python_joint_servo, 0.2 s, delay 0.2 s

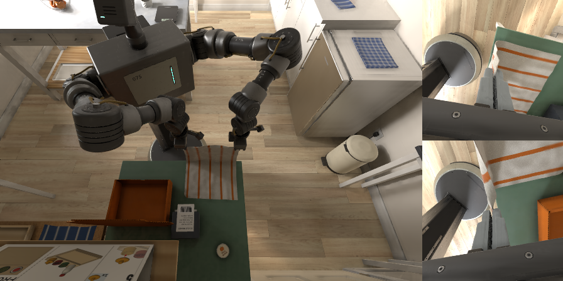R joints 118 -4 -112 123 -55 11 -25, 355 -10 188, 0 -1 -100, 86 -51 0, 2. L joints 115 26 -120 113 -64 14 54, 482 199 189, -1 -1 -100, 86 -51 -1, 2. Torso joints 764. Base. Camera 750 -100 994, -39 24 -89, 51 86 0
right.servo_j([2.059, -0.062, -1.958, 2.153, -0.968, 0.198, -0.430])
right.gripper.move(0.002)
left.servo_j([2.004, 0.449, -2.097, 1.978, -1.116, 0.245, 0.941])
left.gripper.move(0.002)
torso.move(0.764)
base.move(0.000, 0.000, 0.000)

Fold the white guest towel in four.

right.servo_j([1.971, 0.020, -2.109, 2.013, -0.979, 0.136, -0.670])
right.gripper.move(0.000)
left.servo_j([1.876, 0.295, -2.122, 1.647, -1.063, 0.233, 0.788])
left.gripper.move(0.000)
torso.move(0.763)
